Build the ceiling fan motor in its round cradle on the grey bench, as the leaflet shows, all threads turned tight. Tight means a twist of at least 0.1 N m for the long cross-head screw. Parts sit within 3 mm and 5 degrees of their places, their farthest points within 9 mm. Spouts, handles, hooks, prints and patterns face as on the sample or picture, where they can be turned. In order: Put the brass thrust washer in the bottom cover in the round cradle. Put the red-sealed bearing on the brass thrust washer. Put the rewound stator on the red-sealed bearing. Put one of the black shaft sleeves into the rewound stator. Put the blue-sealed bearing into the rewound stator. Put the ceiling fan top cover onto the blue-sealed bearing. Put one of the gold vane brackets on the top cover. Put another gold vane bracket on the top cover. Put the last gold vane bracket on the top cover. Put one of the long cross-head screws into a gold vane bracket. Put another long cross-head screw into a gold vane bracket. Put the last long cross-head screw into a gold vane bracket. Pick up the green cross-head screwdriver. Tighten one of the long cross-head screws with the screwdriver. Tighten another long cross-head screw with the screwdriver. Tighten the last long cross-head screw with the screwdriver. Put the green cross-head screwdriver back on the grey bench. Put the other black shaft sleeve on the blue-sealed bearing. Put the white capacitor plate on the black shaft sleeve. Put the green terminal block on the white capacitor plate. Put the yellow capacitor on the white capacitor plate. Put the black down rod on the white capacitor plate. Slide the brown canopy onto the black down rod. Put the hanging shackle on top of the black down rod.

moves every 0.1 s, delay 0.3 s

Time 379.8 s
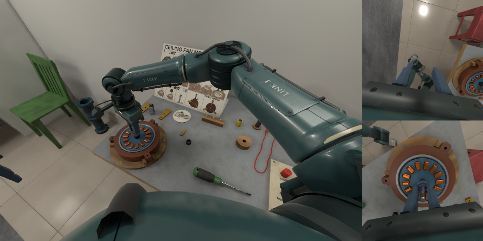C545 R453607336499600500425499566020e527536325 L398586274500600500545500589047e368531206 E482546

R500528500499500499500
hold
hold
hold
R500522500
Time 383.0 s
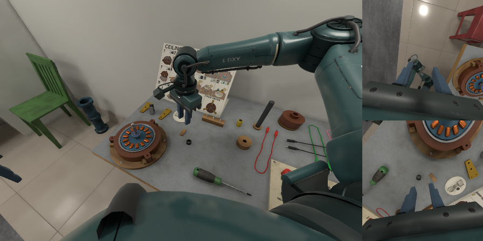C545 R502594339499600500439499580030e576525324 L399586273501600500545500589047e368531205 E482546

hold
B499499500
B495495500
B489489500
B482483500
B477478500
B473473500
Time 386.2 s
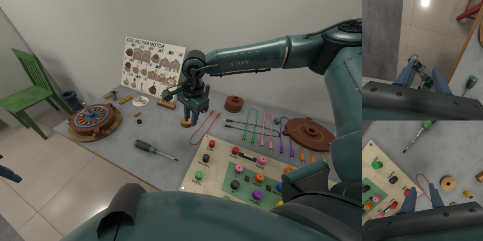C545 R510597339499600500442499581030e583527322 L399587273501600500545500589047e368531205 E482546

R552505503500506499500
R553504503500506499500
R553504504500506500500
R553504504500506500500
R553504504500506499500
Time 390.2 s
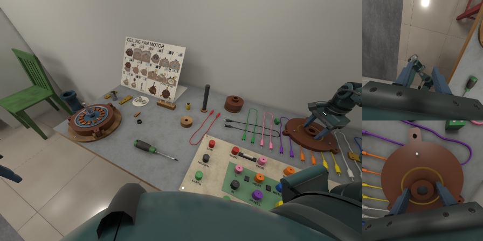C545 R649624349501600501494499600062e624542282 L399587273501600500545500589047e368531205 E482546

R500500500500500500460
R500500500500500500490
R500500500500500500490
R500500500500500500490
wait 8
R500491501
R497481500
R486472500
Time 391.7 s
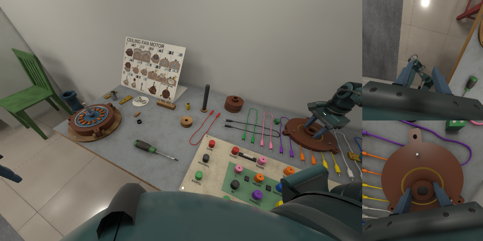C545 R649624349501600501494499600050e624542282 L399587273501600500545500589047e368531205 E482546

R475467498
R461471498
R451480497500499500500
R446490497
R444495497500499501500
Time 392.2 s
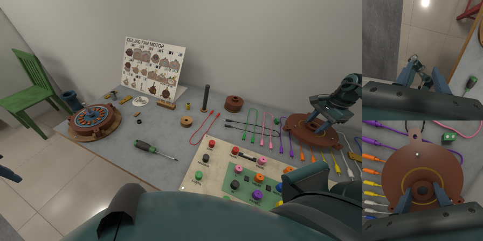C545 R644614349501600501494499600050e626543276 L399587273501600500545500589047e368531205 E482546

R444497496500499501500
R444495496
R444493497500499501500
R445493497
R445493497500499500500
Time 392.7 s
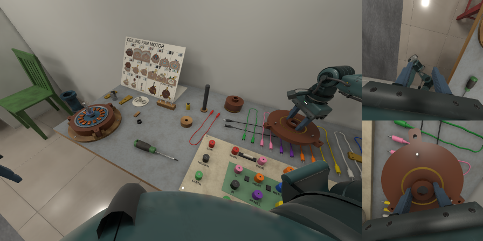C545 R614608347501600502493498600050e627543273 L399587273501600500545500589047e368531205 E482546

R445494497500499500500
R445495497
R445496497500499501500
R445498496e484491530
R446499496500498500500e481490532
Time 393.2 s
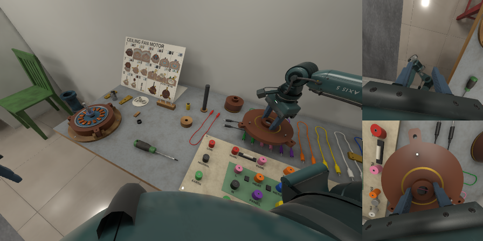C545 R587606346501600502492498600050e625541280 L399587273501600500545500589047e368531205 E482546

R446499497e477490534
R445499497e474491535
R446498497500499501500e469491535
R446499496
R446499497
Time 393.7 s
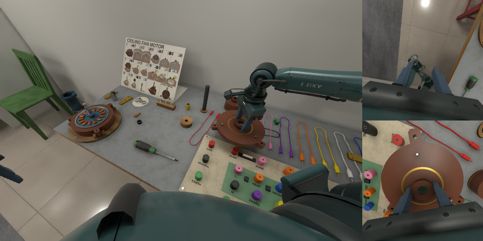C545 R558606344500600502490498599050e616537297 L399587273501600500545500589047e368531205 E482546

R445498497500499500500
R445498497
R446499497e455494526
R449499496500499501500
R455498497
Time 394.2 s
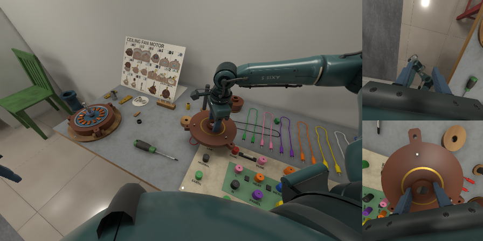C545 R529605342500600501488499599050e598533314 L399586273501600500545500589047e368531205 E482546

R467498498
R479498499
R491499499
R498499499500499500500
hold
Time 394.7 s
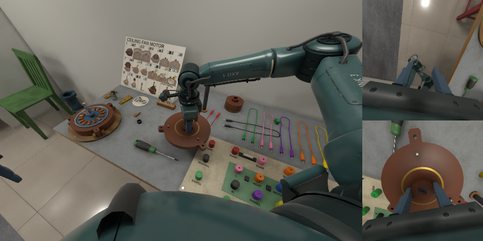C546 R503605340499600501487499599050e575532325 L399587273501600500545500589047e368531205 E482546

hold
B501501500
B503503500
B508508500
B514514500
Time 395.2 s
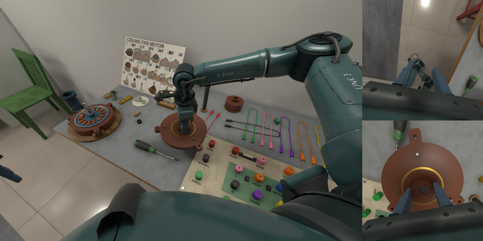C545 R502605340499600501486499599050e574532325 L399587273501600500545500589047e368531205 E482546

B520520500
B524524501
B529529501
B532532500
B535535500
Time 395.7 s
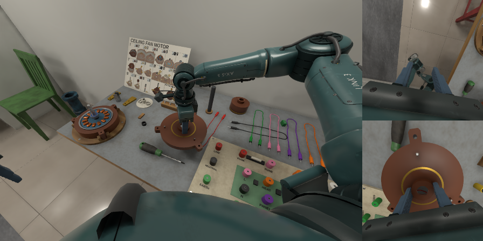C545 R502605340499600501486499599050e576532325 L399587273501600500545500589047e369531204 E482546

B536536500
B537537501
B537537501
B536535501
B533533500
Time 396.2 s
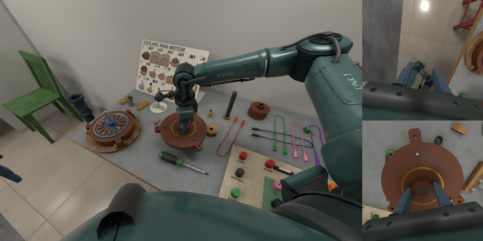C545 R502605340499600501486499599050e577532324 L399587273501600500545500589047e370531204 E482546

B530530500
B526527500
B522522500
B517517500
B512511500
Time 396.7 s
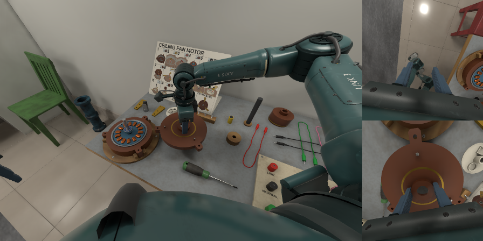C545 R502605340499600501486499599050e576532324 L399587273501600500545500589047e370531204 E482546

B506505500
hold
hold
R500498500
hold
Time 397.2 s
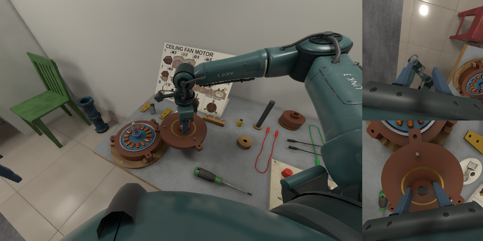C546 R502605340499600501486499599050e575532325 L399587273501600500545500589047e368531205 E482546

hold
hold
R494489499
R487478499
R478465499
